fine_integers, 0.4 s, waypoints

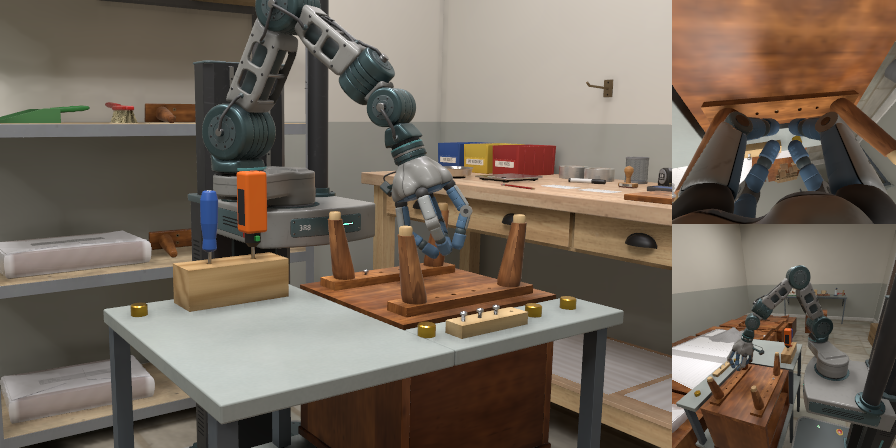R 535 53 100, 36 19 -91, 64 67 39, 24, tips 0 -22 157, 22 0 157, 0 21 157, -21 0 157. Base. Camera 1450 -780 321, -82 55 -15, 55 83 0
53515,5322,10033,10885,26185,4603,2396,0,-2158,15718,2164,0,15729,0,2138,15720,-2129,0,15719,0,0,0

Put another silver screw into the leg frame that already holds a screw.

69296,1792,8023,12035,28867,131,2478,0,-2143,15723,2228,0,15715,0,2183,15718,-2196,0,15706,22,0,0
